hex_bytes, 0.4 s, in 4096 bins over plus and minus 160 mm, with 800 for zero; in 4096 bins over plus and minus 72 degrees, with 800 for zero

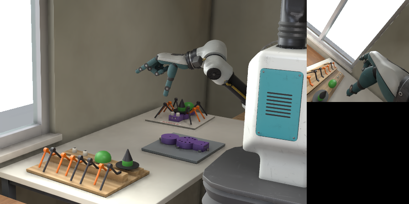R 8 339 1619, -54 83 16, -79 -56 26, 72, tips 15 -12 123, 16 105 124, 6 43 74, -10 40 66, -21 39 60. Base. Camera 663, 1 24 97, 100 -3 0

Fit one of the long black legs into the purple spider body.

9047619EB89A906925411800800800800800800800800800800800800800800800800800800
